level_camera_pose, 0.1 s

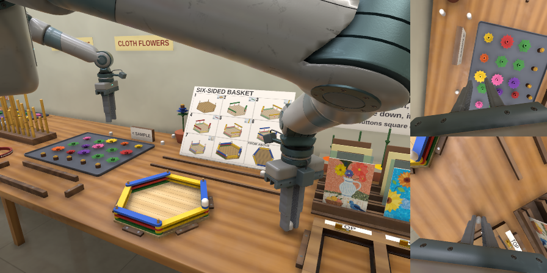R 199 415 555, 0 100 0, 92 0 38, 17. L -435 318 1205, 0 100 0, -13 0 -99, 36. Base. Camera 440, 0 32 95, 100 1 0
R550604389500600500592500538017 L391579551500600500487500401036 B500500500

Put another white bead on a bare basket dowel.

R545591393500600500592500538000
